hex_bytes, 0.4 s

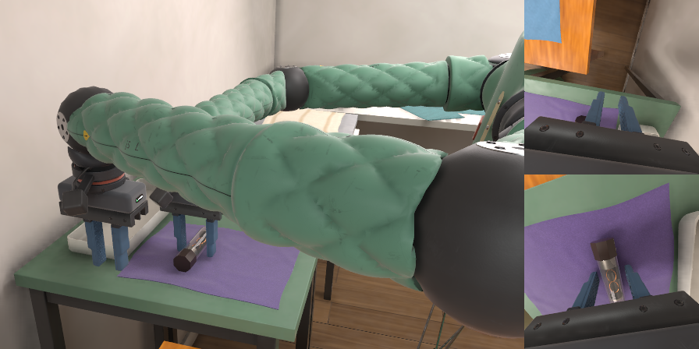R -107 465 748, 0 100 0, -96 0 28, 46. L -212 396 600, 0 100 0, -96 0 29, 26. Base. Camera 1283, 1 40 92, 100 -2 0

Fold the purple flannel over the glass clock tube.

7A4870642800800800940796821828800800800C30800800800
